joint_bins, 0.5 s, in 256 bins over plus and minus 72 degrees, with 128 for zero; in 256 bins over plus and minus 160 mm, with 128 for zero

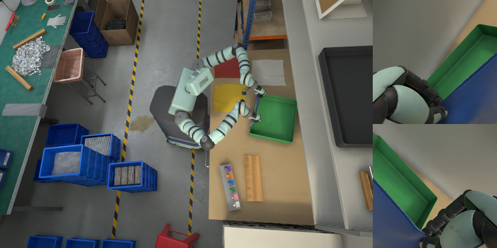R joints 135 66 -86 102 109 -92 96, 610 -123 199, 8 0 -100, 100 0 8, 0, tips 13 26 104, 18 37 104, 4 38 104. L joints 129 55 -75 98 108 -104 105, 609 61 200, 8 1 -100, -100 0 -8, 0, tips 14 -36 103, 16 -48 105, 5 -45 104. Torso joints 93. Base. Camera 497 -732 1592, -22 32 -92, 95 27 -13

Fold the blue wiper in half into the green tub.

123 113 130 107 116 135 120 0 128 128 128 128 128 128 128 128 128 119 129 132 116 111 139 110 0 128 128 128 128 128 128 128 128 128 128 128 128 128
